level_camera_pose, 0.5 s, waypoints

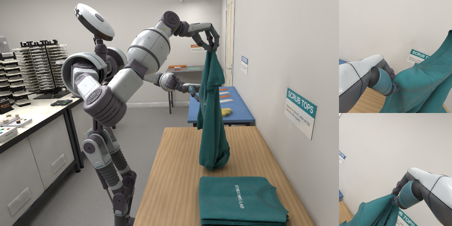R 198 91 1108, 54 82 19, 78 -57 26, 0, tips 21 49 154, 31 65 156, 4 59 153. L 172 413 1301, 29 56 -78, -96 14 -26, 0, tips 19 -50 153, 30 -63 155, 4 -61 154. Base. Camera 763, -2 35 94, 100 7 0
R549523527554582519578443526000t500500500i500500500m500500500 L543603575529556422404514474000t500500500i500500500m500500500 B500500500

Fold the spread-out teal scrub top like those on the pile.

R549523527554582519578443526001t505537482i497472487m503491495 L548590594527569433404523484001t507463483i498526488m503510494
